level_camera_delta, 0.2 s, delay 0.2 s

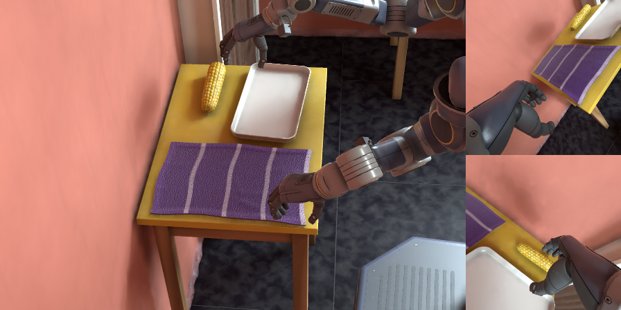R -45 1134 1503, -15 99 1, -98 -15 10, 73, tips 15 4 125, 21 92 126, 4 92 125, -12 94 122, -27 94 107. L 61 1148 994, -8 100 0, 86 7 -50, 48, tips 15 -15 125, 21 -78 126, 4 -78 125, -12 -78 122, -28 -77 109. Base. Camera 2008, -5 70 71, 100 7 0

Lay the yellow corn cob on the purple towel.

R421542527501496507502t500498500i500501500m500501500r500500500l500500500 L510511484500507501489t500494500i500506500m500505500r500505500l500502500 B500500500
